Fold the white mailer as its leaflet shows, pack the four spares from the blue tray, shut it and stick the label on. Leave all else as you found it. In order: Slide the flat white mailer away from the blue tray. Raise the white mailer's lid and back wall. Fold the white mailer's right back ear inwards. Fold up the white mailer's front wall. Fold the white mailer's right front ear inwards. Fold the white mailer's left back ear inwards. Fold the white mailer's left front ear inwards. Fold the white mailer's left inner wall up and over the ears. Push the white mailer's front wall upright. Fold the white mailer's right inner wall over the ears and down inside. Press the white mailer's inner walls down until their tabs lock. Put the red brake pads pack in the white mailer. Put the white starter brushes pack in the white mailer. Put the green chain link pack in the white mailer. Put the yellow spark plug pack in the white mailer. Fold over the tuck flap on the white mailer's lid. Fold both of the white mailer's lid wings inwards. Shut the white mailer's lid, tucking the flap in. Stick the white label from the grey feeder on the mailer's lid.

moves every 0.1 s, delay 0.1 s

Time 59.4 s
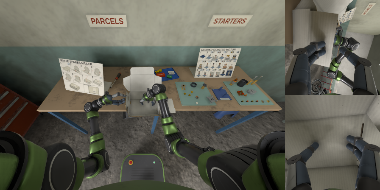C553 R505683364501599510600499503072t500455645i512544647m488544646e540654279 L457650355591526532525403508035t500527646i512474647m488476646e433660256 E500553

R501504499 L461526498500487500500m500499501
R501496499t500505500i500496500m500492501 L465528498500487500500
R503481498503499503500t500512500i500488500m500487500 L476521498500491500500m500498501
R506465498505498504500t500512500i500488500 L488511498
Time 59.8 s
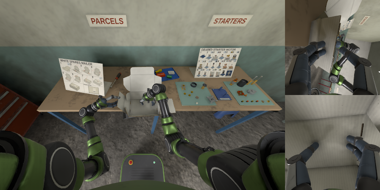C553 R505683363501599510600498503070t500456646i512543647m488543647e540654278 L445657355586526544523403511035t500527646i512474647m488476646e434661253 E500553

R508452497507498505500t500512500i500488500m500488500 L496503498
R509448497508497504500t500512500i500488500m500488500 Lm500499500
R511449499508497504500t500511500i500488500m500489500
R515452502508497504500t500509497i500493498m500493498
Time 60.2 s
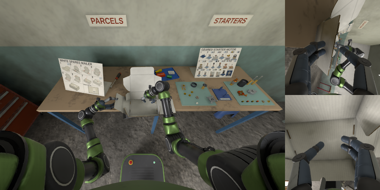C553 R507670363496599517600503506039t500471646i512528647m488527647e541654278 L441660354584526547523403512036t500527646i512474647m488475647e434661251 E500553

R525464508507497504500t500503500i500497500m500497500
R535478513507497504500t500504499i500497499m500497499
R543492517507497504500t500510497i500492498m500492498 L501500499
R546500519507497504500t500501500i500499500m500499500
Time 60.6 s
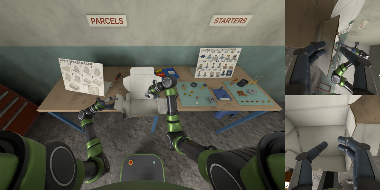C553 R513657365491596525599506509025t500479645i512521646m488520646e544653282 L441660354584526547523403512036t500527646i512474647m488474647e434661251 E500553

R540504516506498504500t500504499i500496499m500496499
R531504513505498503500t500494503i500503502m500504502
R519503507
hold
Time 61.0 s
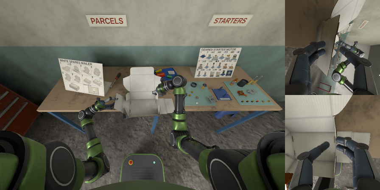C553 R526658371486594531599510513017t500483644i512517645m488517645e549653282 L441660354584526547523403512036t500527646i512474647m488474647e433661251 E500553

R503500500501500500500i500501500m500501500
hold
hold
hold
hold
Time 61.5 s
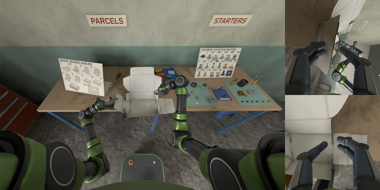C553 R529658372486593533599510513024t500479646i512520646m488520647e550653282 L441660354584526547523403512036t500527646i512474647m488474647e434661251 E500553

hold
R501499498 L500499498
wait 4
R500504500t500505499i500496500m500496500
R499510502i500498499m500498499
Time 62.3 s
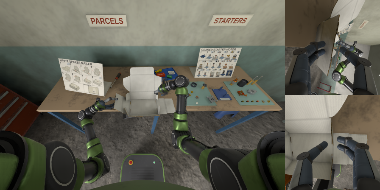C553 R529658372486593533599510513024t500479646i512520646m488520647e550653282 L441660354584526547523403512036t500527646i512474647m488474647e434661251 E500553

R497517505500500499500t500511496i500493498m500493498
R496522507t500502500i500499500m500499500
R495525509t500506498i500495499m500495499
R495526509t500497502i500500501m500500501
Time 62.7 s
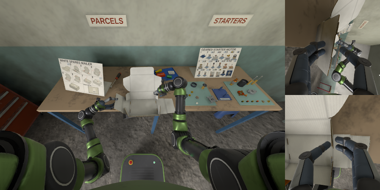C553 R528663374486594533599510513012t500486644i512515646m488515646e550653281 L441660354584526547523403512036t500527646i512474647m488474647e434661251 E500553

R496522508501501499500t500502500i500499500m500499500
R497517505t500496501i500501501m500501501
R499510503t500497501
hold
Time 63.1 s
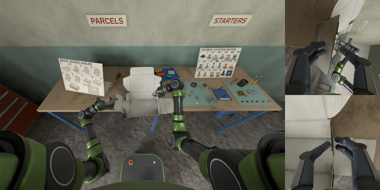C553 R527671376487594533599509513012t500486645i512515646m488514646e549653280 L441660354584526547523403512036t500527646i512474647m488474647e434661251 E500553

R500501500
Rt500504500i500496500m500496500
Rt500505500
Rt500505500i500495500m500495500
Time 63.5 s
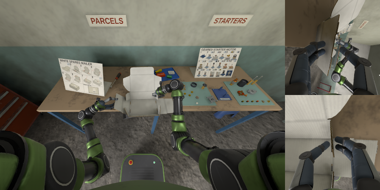C553 R526671377488593533599509513010t500486645i512513646m488513647e549654280 L441660354584526547523403512036t500527646i512474647m488474647e434661251 E500553

Rt500505500i500495500m500495500
Rt500505500i500495500m500495500
Rt500505500i500495500m500495500
Rt500501499i500499499m500499499
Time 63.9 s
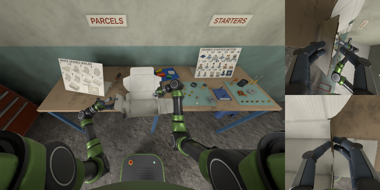C553 R526671377488593533599509513000t500491646i512508647m488508647e549654280 L441660354584526547523403512036t500527646i512474647m488474647e434661251 E500553

Rt500509496i500494497m500493497
Rt500517491i500488494m500487494
Rt500521488i500484492m500483492
Ri500484492
Ri500483492
Rm500483491
hold
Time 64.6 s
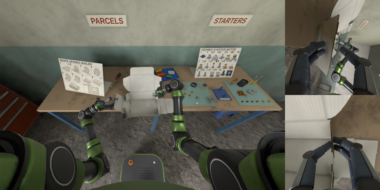C553 R526672377488594533599509513000t500493645i512507646m488507646e549654280 L441660354584526547523403512036t500527646i512474647m488474647e434661251 E500553

R500499498
R500500493504501499500
R499502487508502497500
R498504482511503496500
R498506481512503496500
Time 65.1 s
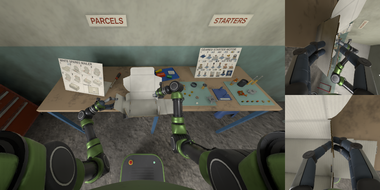C553 R526672374491591540599505511000t500493645i512507646m488507646e548656274 L441660354584526547523403512036t500527646i512474647m488474647e434661251 E500553

R498508481513504497500
R498511482513504498500
R498513483512505498500
R498515484511505499500
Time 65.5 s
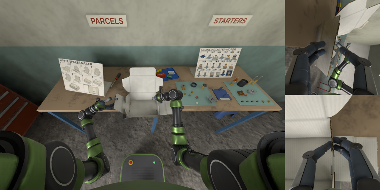C553 R526674370495585552600501508000t500493644i512507646m488507646e548659264 L441660354584526547523403512036t500527646i512474647m488474647e434661251 E500553

R498514488507504499500
R499512492
R500509497
R501507498499500500500
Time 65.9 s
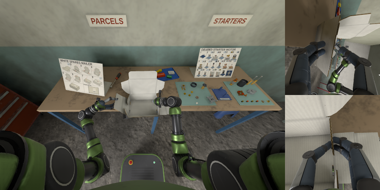C553 R525676367498580560600500504000t500494644i512507646m488508646e548661253 L441660354584526547523403512036t500527646i512474647m488474647e434661252 E500553

hold
hold
R500505500i500484493m500481491
hold
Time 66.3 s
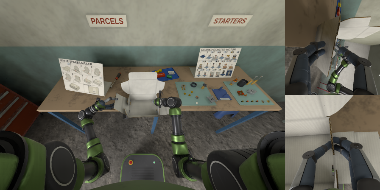C553 R525677367498580560600500504000t500494644i512507646m488508646e548661253 L441660354584526547523403512036t500527646i512474647m488474647e434661252 E500553

R500505498499499500500 L503496499500501500500
R501505494500499500500 L508490499500504500500
R501505492500498500500 L518482499500509500500
L532474499500513500500
